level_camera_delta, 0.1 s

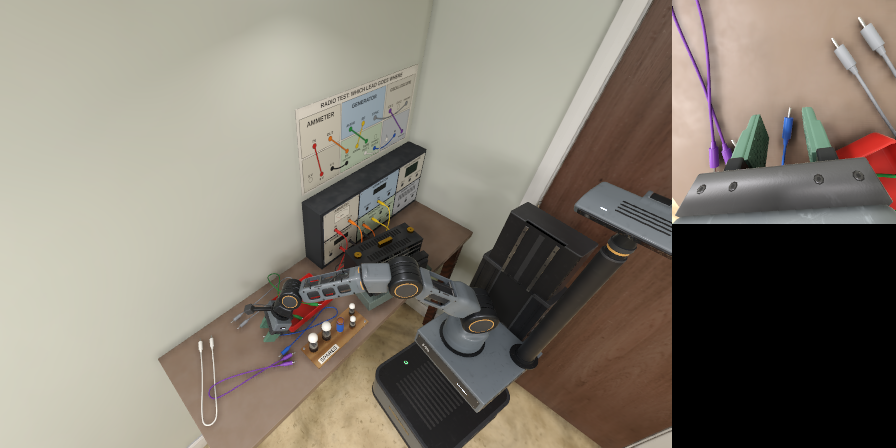R -215 998 548, -47 86 -19, -38 -1 92, 42. Base. Camera 1039, 1 68 73, 100 -1 0

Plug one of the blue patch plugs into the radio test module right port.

R503503501500500500483 B500500500
